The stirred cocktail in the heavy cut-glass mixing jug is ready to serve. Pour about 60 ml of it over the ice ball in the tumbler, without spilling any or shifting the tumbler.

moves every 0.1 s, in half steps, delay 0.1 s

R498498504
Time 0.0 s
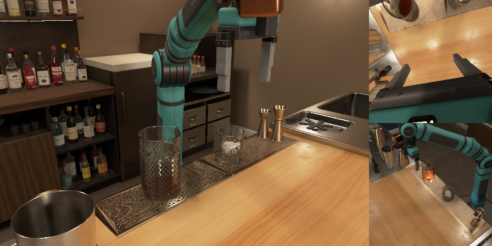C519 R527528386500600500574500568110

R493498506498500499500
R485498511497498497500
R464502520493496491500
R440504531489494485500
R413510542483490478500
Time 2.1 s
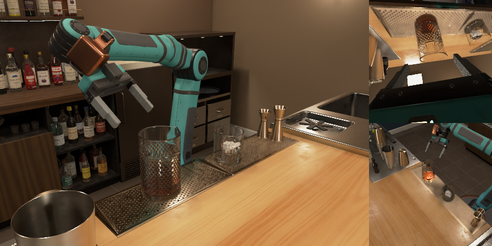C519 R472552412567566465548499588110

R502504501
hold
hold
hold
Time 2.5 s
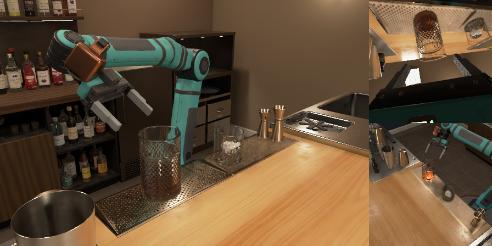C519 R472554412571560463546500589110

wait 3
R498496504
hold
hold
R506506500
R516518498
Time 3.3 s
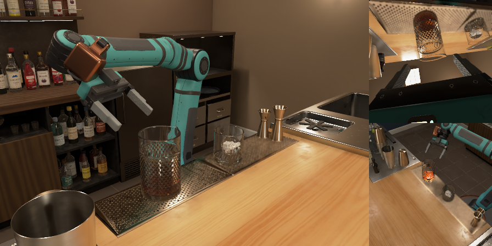C519 R472554412571560463546500589110

R532540490
R549558481
R558568474
R559572472
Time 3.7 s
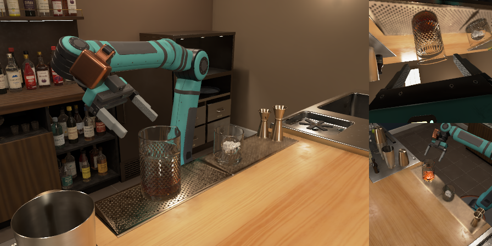C519 R476558411571560463546500589110

R553564476
R543552481
R531538487
R521524491
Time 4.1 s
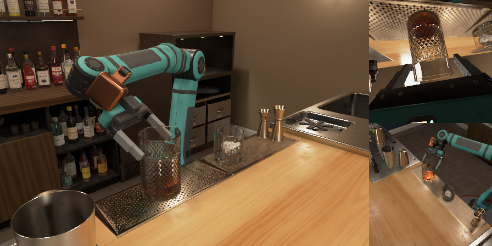C519 R485569407571560463546500589110

R510512496
hold
hold
R499500502500500500460
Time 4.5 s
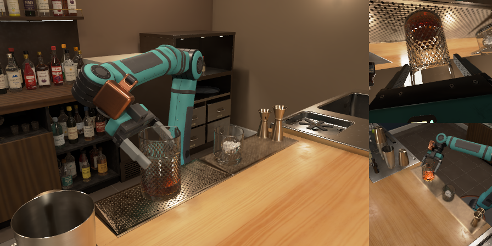C519 R487572405571560463546500589110

R499498502500500500460
R499498502500500500460
R499498502500500500490
R499498502500500500490
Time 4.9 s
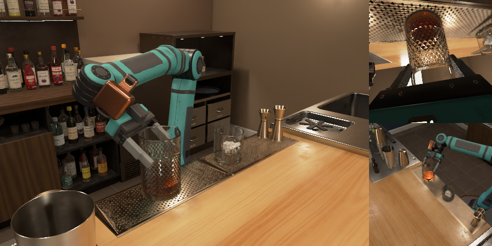C519 R487572405571560463546500589093

R499498502500500500490
hold
hold
hold
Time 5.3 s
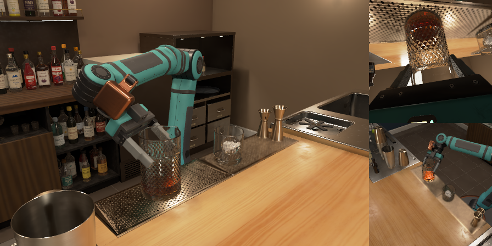C519 R488572405571560463546500589093

hold
R499490502
R502478505
R513460512497500501500
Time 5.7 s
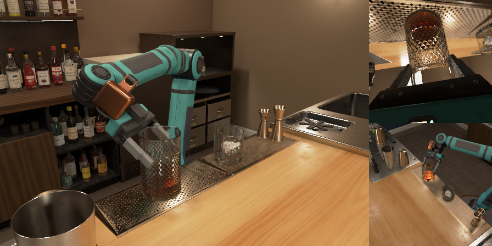C519 R488572405571560463546500589093

R524444521491500505500
R535442530484500513500
R544450535475500520500
R548464535468500526500
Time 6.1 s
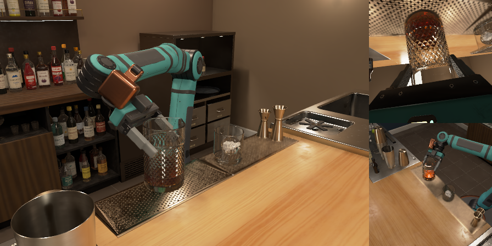C519 R490566407570561462546504589093

R548476535464500529500
R545486533464500531500
R541492532466500531500
R537494530466500531500
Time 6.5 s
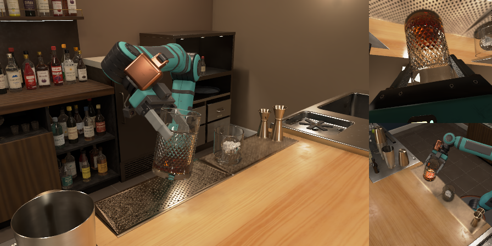C519 R498563412560563451543526586093

R536494528466500531500
R534496527464500531500
R534496527464500531500
R532498528464500531500
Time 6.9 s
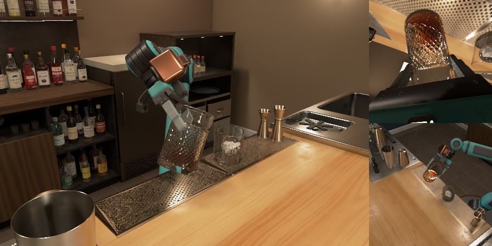C519 R504562416549562439537548579093

R530496527463500532500
R529498525466498531500
R529496525466498531500
R528498522467498528500
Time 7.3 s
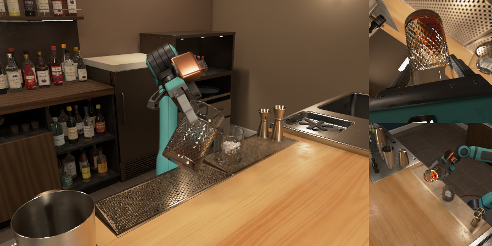C519 R509563420539557428527568568093

R525496519470500526500
R519496517473498524500
R518496514476498521500
R514496512481498516500
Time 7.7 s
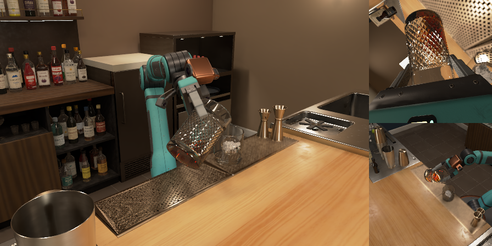C519 R513563423531550419516581557093

R511496509482498512500
R508496507487498510500
R505496504491500507500
R503496503494500504500
